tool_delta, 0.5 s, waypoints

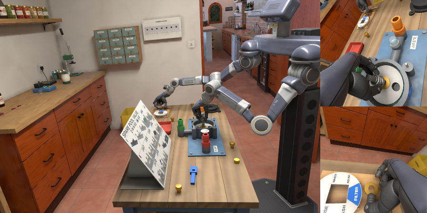R -64 641 1708, -14 96 -26, -85 1 52, 26, tips 16 18 106, 17 75 108, 6 43 74, -10 40 66, -22 40 59. L 194 560 1259, 7 100 -2, 62 -6 -78, 20, tips 16 -28 124, 25 -63 126, 7 -63 126, -10 -43 56, -22 -42 51. Base. Camera 659, -3 34 94, 100 10 0

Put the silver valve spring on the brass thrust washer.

R500500500500500500501i500500500m500500500r500500500l500500500 L499499524500500500485t501484496i498508497m500506498r500501500l500500500 B500500500
